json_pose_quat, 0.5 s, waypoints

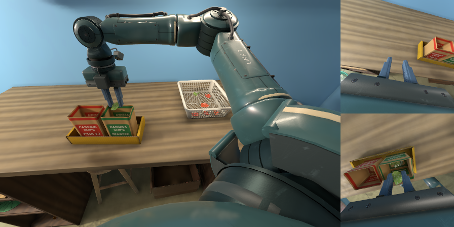R 490 -153 156, 0 0 -100, -65 -76 0, 24. L 582 208 177, 56 -46 -69, -63 -77 0, 30. Base. Head -41 40. Camera 93 -56 411, 57 -51 -64, -66 -75 0
{"right": {"position": [0.490, -0.153, 0.156], "rotation": [0.003, -0.937, 0.349, 0.000], "gripper": 0.024}, "left": {"position": [0.582, 0.208, 0.177], "rotation": [0.135, 0.865, -0.309, 0.370], "gripper": 0.030}, "base": [0.000, 0.000, 0.000], "head": [-0.723, 0.699]}

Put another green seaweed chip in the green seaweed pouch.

{"right": {"position": [0.490, -0.153, 0.107], "gripper": 0.023}, "left": {"rotation": [0.134, 0.866, -0.309, 0.370]}, "head": [-0.722, 0.699]}
